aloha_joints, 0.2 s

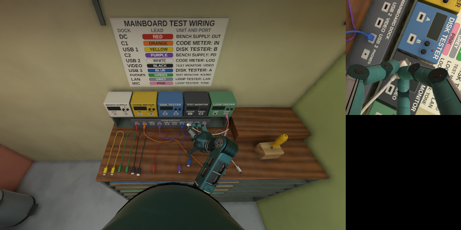R joints 37 10 115 37 -110 -39, 518 -94 169, 86 42 -27, 32 -6 94, 4, tips 0 -15 152, 0 0 145, -14 8 152. Torso joints 722. Base. Head 0 50. Camera 107 1 763, 64 0 -77, 0 -100 0
[0.647, 0.173, 2.007, 0.649, -1.926, -0.676, 0.03, 0.000, -0.015, 0.152, 0.000, 0.000, 0.145, -0.014, 0.008, 0.152, 0.722, 0.000, 0.000, 0.000, 0.001, 0.873]

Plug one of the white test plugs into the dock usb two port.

[0.477, 0.141, 1.998, 0.654, -1.890, -0.249, 0.00, 0.000, -0.005, 0.147, 0.000, -0.001, 0.145, 0.000, 0.000, 0.144, 0.722, 0.000, 0.000, 0.000, 0.000, 0.871]
